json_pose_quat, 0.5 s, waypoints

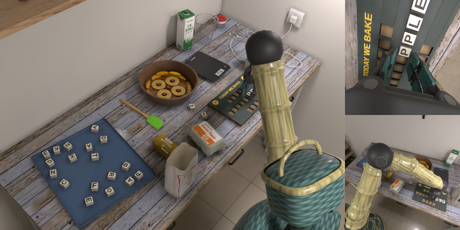R 430 -764 52, 0 0 -100, -98 18 0, 36. Base. Camera 147 506 1217, 33 -59 -74, -85 -52 4
{"arm": {"position": [0.430, -0.764, 0.052], "rotation": [0.002, -0.641, 0.768, 0.000], "gripper": 0.036}, "base": [0.000, 0.000, 0.000]}

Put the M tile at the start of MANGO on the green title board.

{"arm": {"position": [0.495, -0.690, 0.080], "rotation": [0.002, -0.746, 0.666, -0.001]}}
